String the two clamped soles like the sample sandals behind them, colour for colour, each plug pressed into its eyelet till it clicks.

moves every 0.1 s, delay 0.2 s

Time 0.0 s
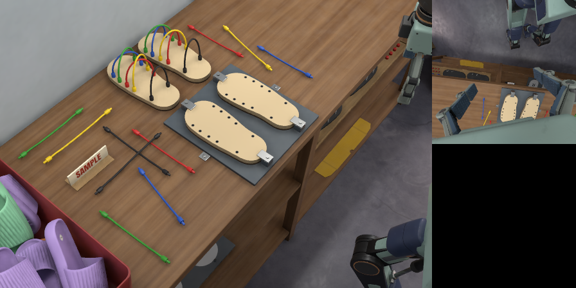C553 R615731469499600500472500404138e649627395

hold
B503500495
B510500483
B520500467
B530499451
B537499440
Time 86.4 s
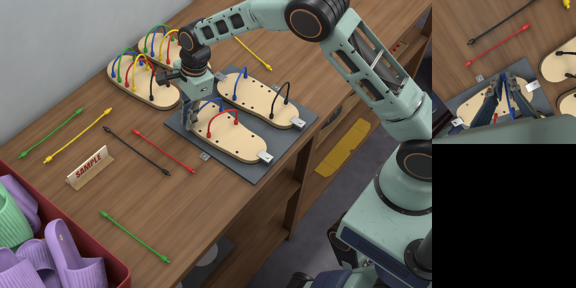C553 R487782479494600495442501581011e550660443

R500497502519498476500
R504502503510499488500
R505502503503499496500
hold
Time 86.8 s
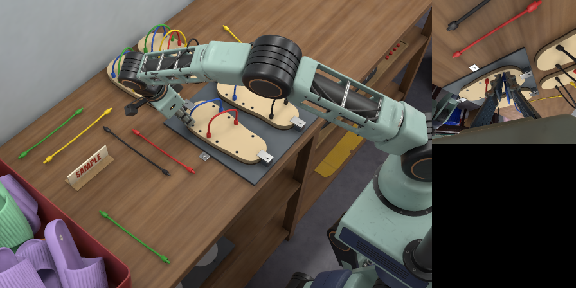C553 R487781479535590526439501580011e532677425

hold
hold
hold
R500502500
R500504500
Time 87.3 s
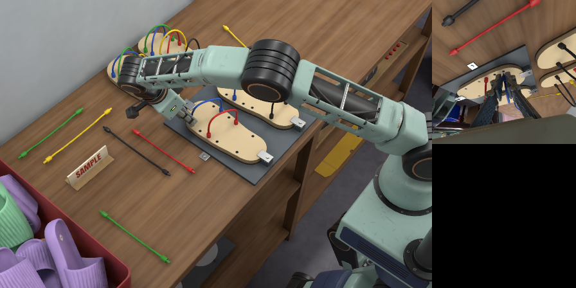C553 R488782479537589527439501579011e531679424

R500505500501500499500
R500505500
R500505500500500500500
R500505501
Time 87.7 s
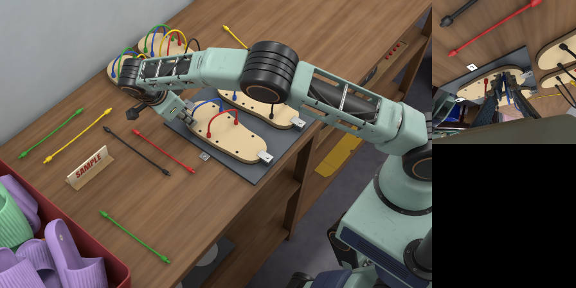C553 R488784479538588528439501579011e530680424

R500505500
R500506500
R500507499
R500508499
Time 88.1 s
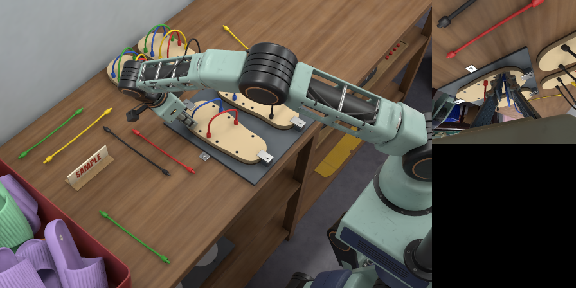C553 R488785480538588528439501579011e530681424

R500509499
R501511499
R501513499
R501514499
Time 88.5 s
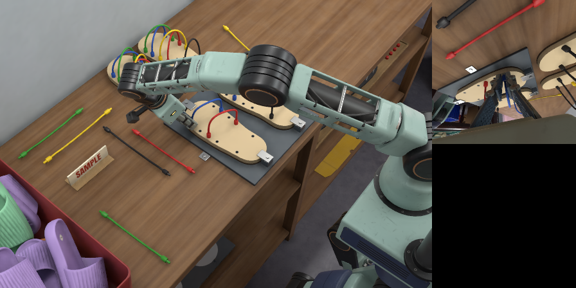C553 R488786480538588528439501579011e529682424

R501514498
R502514498
hold
R499501500499500500500
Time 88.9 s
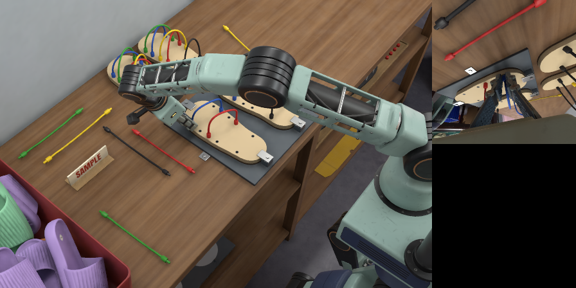C553 R488787480538588529439500579011e529683423

hold
hold
hold
hold
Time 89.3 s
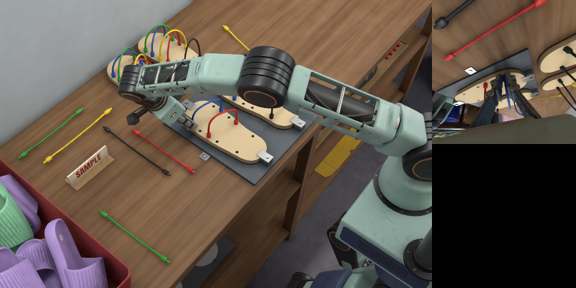C553 R488787480538588529439501579011e529683423

hold
R500501499499500501510
R500501499499500501505
hold
hold
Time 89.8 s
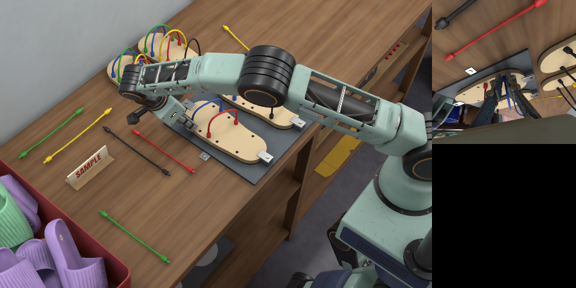C553 R488787479537589528439501579016e529682423

hold
hold
R492489495500501503500
R484480490501503508509
R483481490502509522500
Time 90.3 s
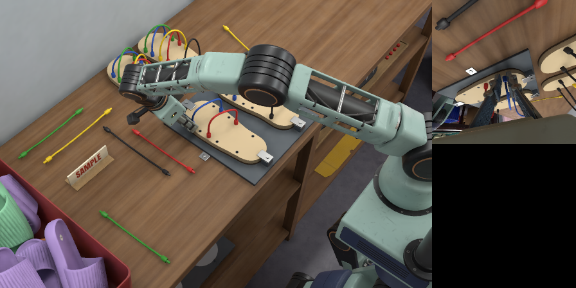C553 R487787479537589528439501579016e529682423

R486490493502514535500
R490495495500517541500
R491499495498518542500
R490501497497519541500
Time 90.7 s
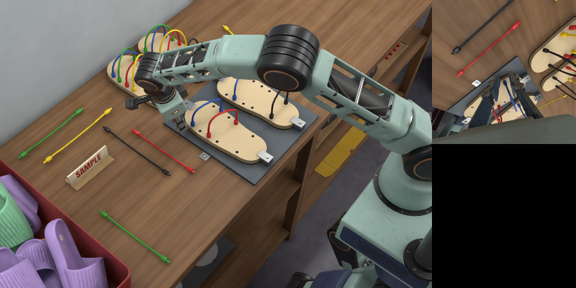C553 R480780475506596527456478587025e537667420

R489502497496520540500
R487503496496522539500
R485502496495523537500e509502537
R481502494495525537500e495515533
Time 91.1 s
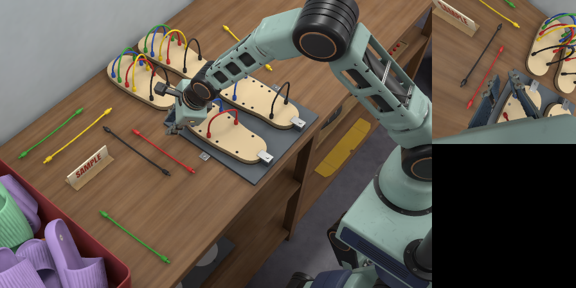C553 R476781474457586529502469595025e551652423

R477503492495527537500e482529530
R476509495497525531500e474542531
R477514499498521524500e473550532
R483517503499512514500e482542527
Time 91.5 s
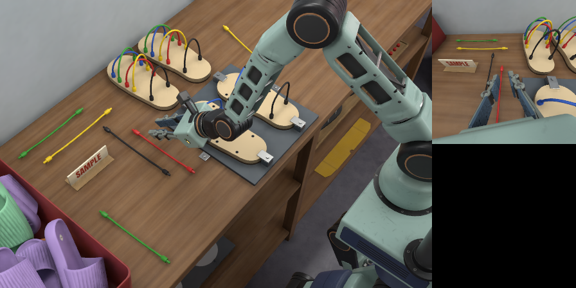C553 R468781471433558546550489586025e549657437

R490515504500504506500e490527516
R496508503e496513507
R498503501500500500500e499504503
hold
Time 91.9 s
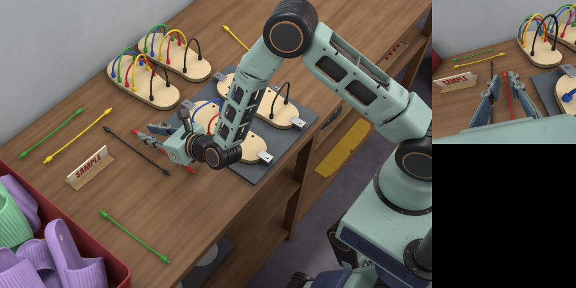C553 R462788473432547557564500577025e541674447

R500500500
R499501501
R493507506501499500500
R486513511
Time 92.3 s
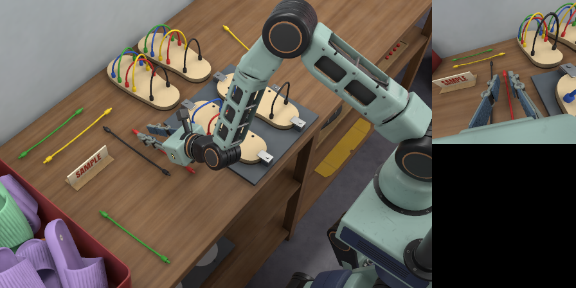C553 R462788473432547557564500577025e541675448

R484514513
R487510511
R493505506
hold
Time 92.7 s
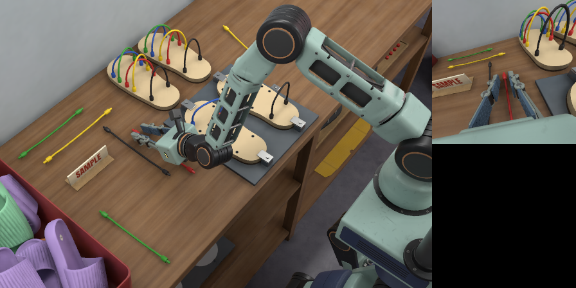C553 R456793477432546557564500577025e539680449

hold
R500500500500500501475
hold
hold
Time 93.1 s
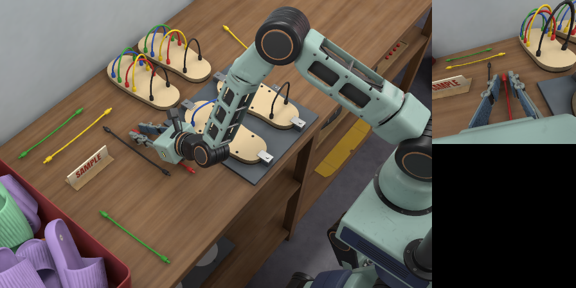C553 R455794478432546556564500577025e538682450

hold
hold
hold
hold
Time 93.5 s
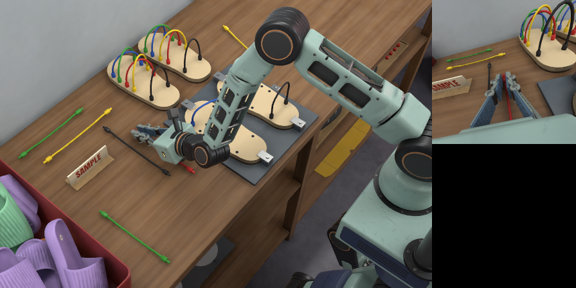C553 R455794478431546557564500577011e538682450

hold
R505487495
R510473491499499499500
R518463486491497499500e532456507
R525463483481493497500e556450527
R527466483473490494500e573453538
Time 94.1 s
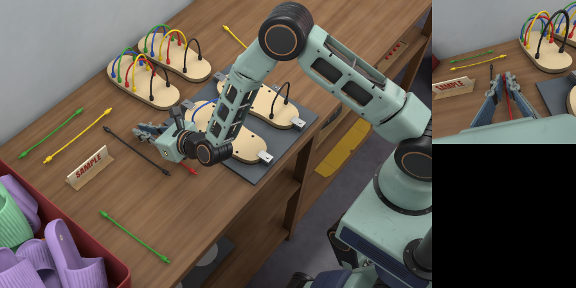C553 R457788476431546556563500578011e541676450

R525471485471489491500e573461531
R520477488475490487500
R517482490480492484500
R513484492486494485500
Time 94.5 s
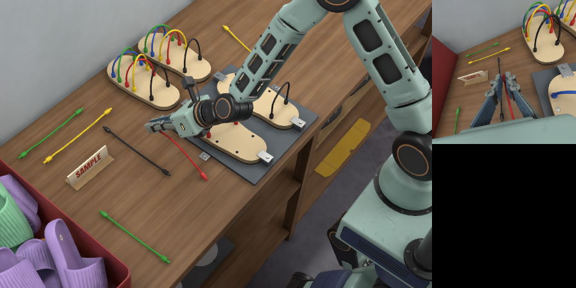C553 R468774469431566528555523581011e567657461

R507485495492495488500
R505487498496495489500
R506490498497495488500e483495460
R508491499497495487500
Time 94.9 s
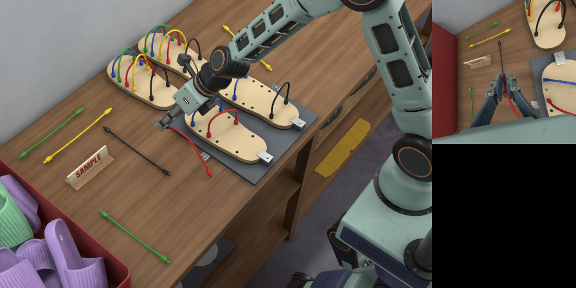C553 R474767466444583505551530581011e569645444

R511490500498491480500
R515489504499485472500
R518489507501480468500
R520491511503476469500
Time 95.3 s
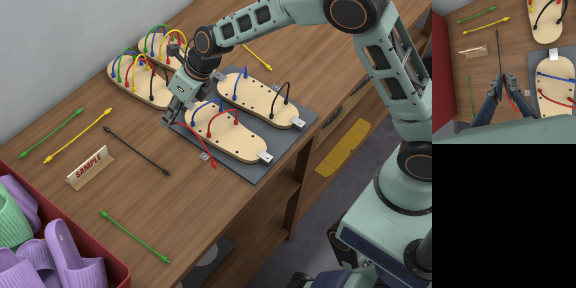C553 R477763465463593496548523585011e562645431

R523493516504470476500
R526495521503465485500
R528498526501462492500
R529500528500460497500
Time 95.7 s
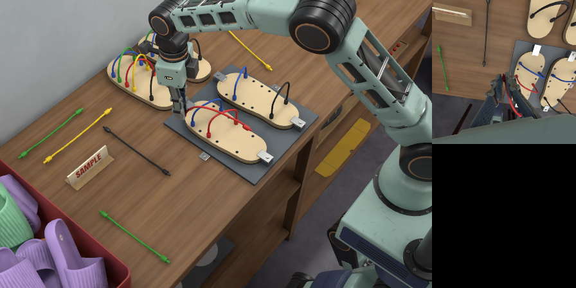C553 R485758469506600495520504598011e550654430

R529502528500459499500
R530503527500459500500
R531506525499460499500
R534508524499460499500
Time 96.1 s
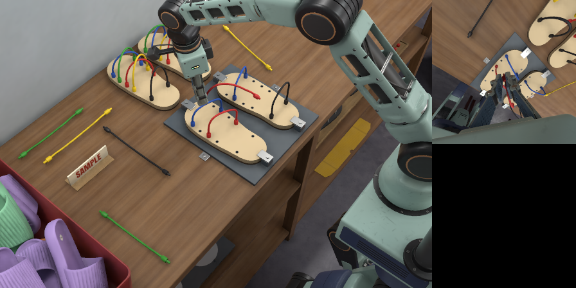C553 R498758480513599503463502593011e555651434

R540513522499462500500
R544519518501467499500
R543526512510478494500
R535529506519490491500
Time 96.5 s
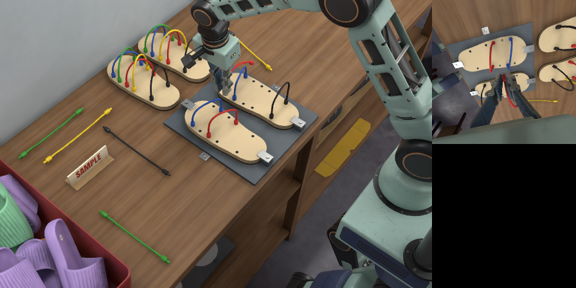C553 R512762491509599510418502557011e565645438

R522529500521497491500
R512527500519499493500
R505521501512500496500
R502515500506500498500e484511492
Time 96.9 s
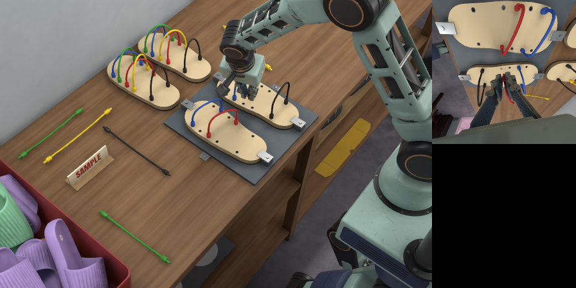C553 R528774494515594532408501538011e562645431

R501508500
hold
hold
hold
